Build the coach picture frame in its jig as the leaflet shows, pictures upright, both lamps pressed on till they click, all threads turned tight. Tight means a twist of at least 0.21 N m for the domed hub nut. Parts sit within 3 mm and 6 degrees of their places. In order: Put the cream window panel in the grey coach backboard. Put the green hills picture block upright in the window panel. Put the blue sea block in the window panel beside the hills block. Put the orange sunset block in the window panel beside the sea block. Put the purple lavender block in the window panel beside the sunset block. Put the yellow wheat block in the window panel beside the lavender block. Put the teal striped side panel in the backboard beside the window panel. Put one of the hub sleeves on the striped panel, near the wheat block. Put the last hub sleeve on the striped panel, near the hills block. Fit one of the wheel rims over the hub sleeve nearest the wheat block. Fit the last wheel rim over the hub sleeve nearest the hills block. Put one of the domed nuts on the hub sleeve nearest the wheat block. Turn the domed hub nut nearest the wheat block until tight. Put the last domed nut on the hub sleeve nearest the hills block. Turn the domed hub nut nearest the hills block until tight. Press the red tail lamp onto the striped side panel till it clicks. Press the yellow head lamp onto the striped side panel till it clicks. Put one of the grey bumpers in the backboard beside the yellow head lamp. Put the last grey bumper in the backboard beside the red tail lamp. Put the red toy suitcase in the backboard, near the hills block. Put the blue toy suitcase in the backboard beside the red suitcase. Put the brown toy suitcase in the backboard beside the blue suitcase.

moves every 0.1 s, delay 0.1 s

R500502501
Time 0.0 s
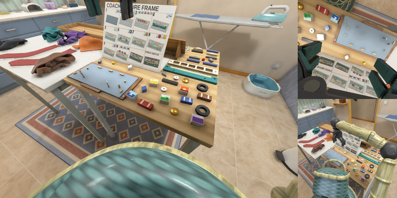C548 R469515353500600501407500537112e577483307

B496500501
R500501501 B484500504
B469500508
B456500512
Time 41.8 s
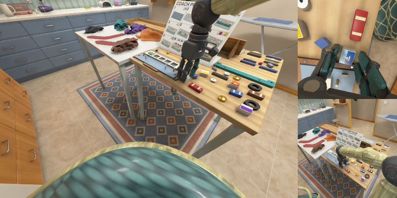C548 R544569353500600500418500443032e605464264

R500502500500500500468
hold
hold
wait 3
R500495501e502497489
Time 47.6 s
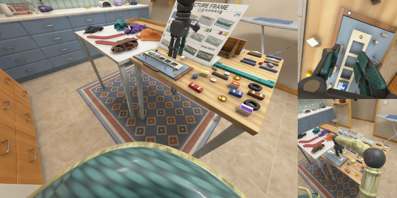C548 R545558385500600501430500429043e601474285

R552501462499499500500e543492451
R552501462499499500500e540494449
R552501462499498499500e538497448
R552502463e537500447
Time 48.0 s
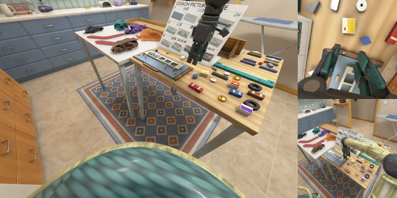C548 R564558370500600501431500428043e620473266

R551502463499499500500
R546501466499499500500
R541501470
R533502477499499499500e521506462
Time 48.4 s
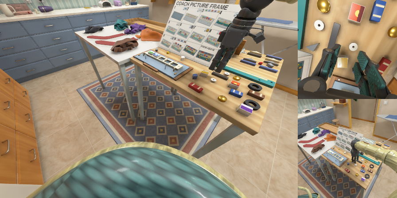C548 R585559355499600501432500427043e634476248

R525501483
R516503490
R507504496
hold
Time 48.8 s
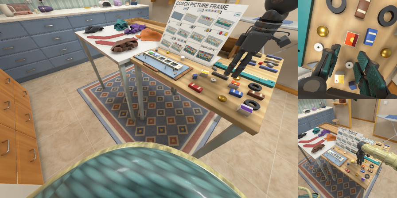C548 R595559348500600500433500426043e639479241

R500503502
hold
hold
hold
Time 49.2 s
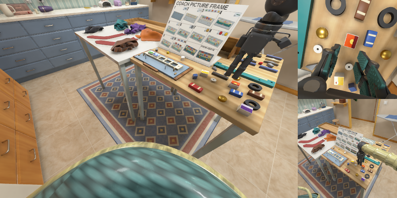C548 R594560348500600500433500426043e639478242

R506505495
R512509489
R516516487
R514522489
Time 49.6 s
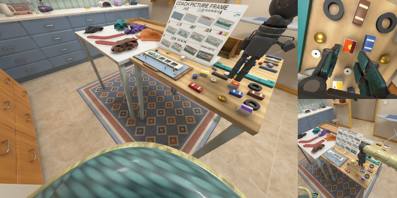C548 R600564343500600500433500426043e642480238

R508521494e510507487
R503516498500500500460
R500510500500500500460
R500505501499500500460
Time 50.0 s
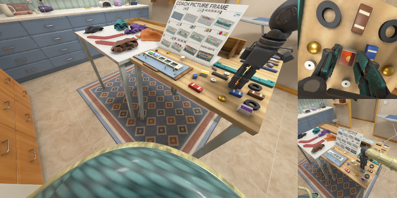C548 R601570342500600500433500426032e645483237

R500502501500500500468
R500502501500500500500
hold
hold
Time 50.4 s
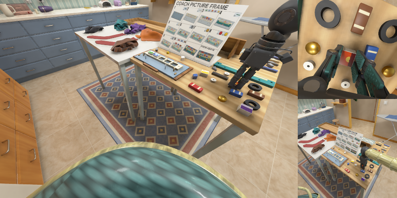C548 R601570342500600500433500426032e645483237

R500494502
R500485502
R500475501
R497471503
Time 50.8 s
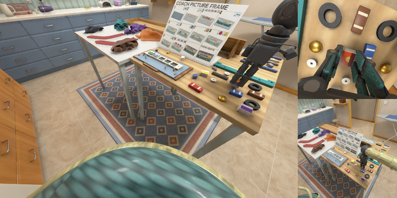C548 R601562342500600500433500426032e644481235

R484474513500501500500e486487501
R468482525e478484518
R457492534499501500500e470482530
R452498538500502500500e466483535
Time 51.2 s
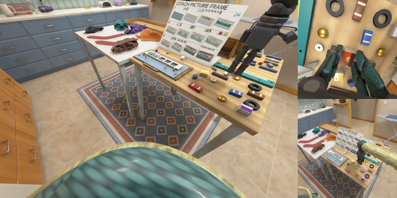C548 R589554350500600499432500427032e635476245

R450501539e465485537
R449502539e465488536
R449502539501501501500e464490536
R449503539500502501500e463493535
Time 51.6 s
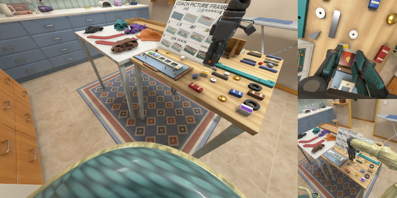C548 R567554366500600499430500428032e619472264

R450502539e461495534
R449502539501501500500e460497533
R450502539501502500500e460498532
R450502539e459500531
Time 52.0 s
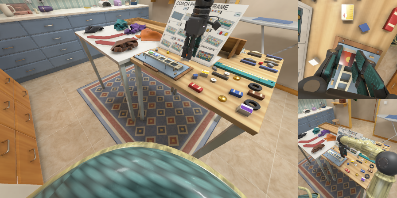C548 R542554384501600499428500430032e601472283

R451503539501501501500e459503530
R452503537e459505527
R459506532501501500500e464506523
R468511526
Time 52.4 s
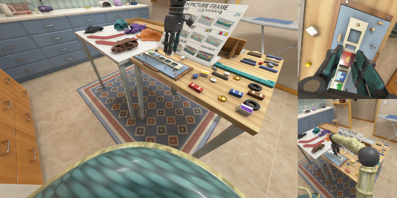C548 R525555397501600499428500431032e584477298

R483517516
R494520507
R501516502
R502510501
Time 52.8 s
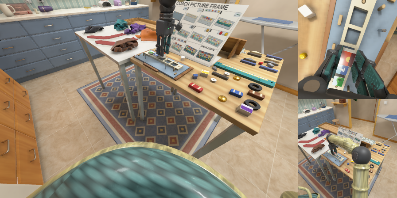C548 R520562401500600500428500431032e580480303

hold
hold
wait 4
R501502500
hold
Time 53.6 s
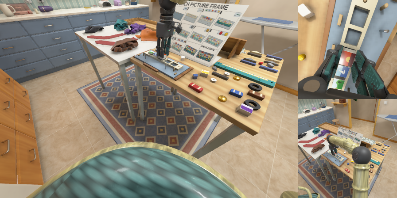C548 R520562401500600500428500431032e580480303

hold
R500501502
hold
R499502502
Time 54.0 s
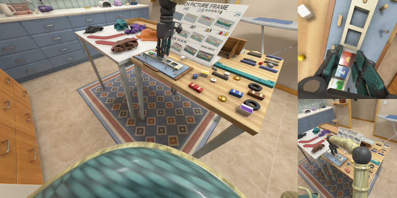C548 R520562401500600500428500431032e580480303

R498503502500501500500
R499504502
R500505502
R500506501
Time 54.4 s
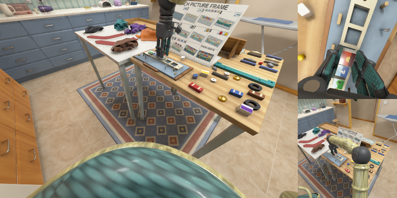C548 R520563401500600500427500432032e579480303

R500507501
R500508501
R500510501
R499512502
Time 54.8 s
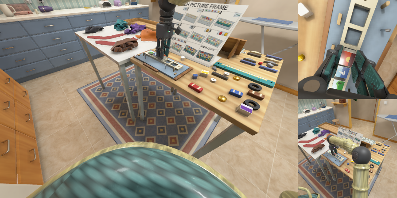C548 R520565401500600500427500432032e580480304

R499510502
hold
hold
R500503502500500501510
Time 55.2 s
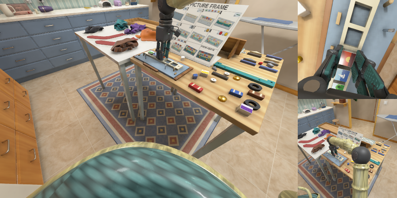C548 R520566401500600500427500432032e579481304

R500503502500500500507
R500503501
hold
R500497501
